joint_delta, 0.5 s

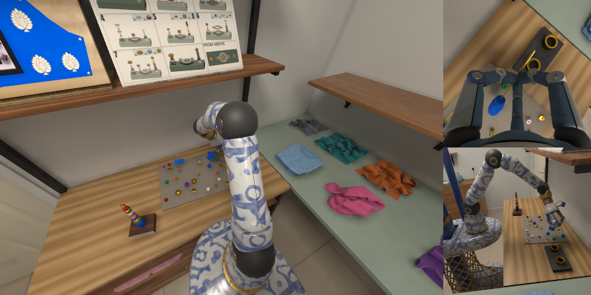R joints 14 30 13 102 -57 46 -152, 581 -171 917, 23 -53 -81, -97 -19 -15, 0, tips 0 -9 132, 6 4 132, -6 4 133. Torso joints 472. Base. Camera 14 115 1501, 65 -32 -69, -44 -90 0

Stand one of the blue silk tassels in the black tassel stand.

R429468382628156478740499t500507495i491495492m508494492 B500500500
